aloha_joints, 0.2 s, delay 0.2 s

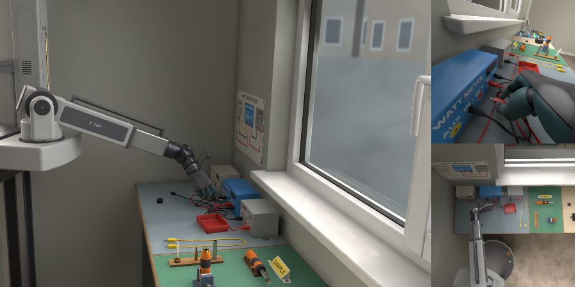R joints -31 68 131 -52 -58 135, 683 226 43, 47 17 -86, 35 -94 1, 0, tips 17 39 122, 16 60 122, 7 33 70, -8 29 64, -17 31 56. Torso joints 690. Base. Camera 857 -1565 678, -10 97 -22, 99 11 4
[-0.536, 1.186, 0.131, -0.902, -1.014, 2.359, 0.00, 0.017, 0.039, 0.122, 0.016, 0.060, 0.122, 0.007, 0.033, 0.070, -0.008, 0.029, 0.064, -0.017, 0.031, 0.056, 0.690, 0.000, 0.000, 0.000]

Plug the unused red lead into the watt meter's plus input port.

[-0.533, 1.184, 0.145, -0.903, -1.014, 2.363, 0.00, 0.017, 0.047, 0.119, 0.017, 0.052, 0.120, 0.007, 0.033, 0.071, -0.008, 0.029, 0.062, -0.016, 0.031, 0.057, 0.690, 0.000, 0.000, 0.000]
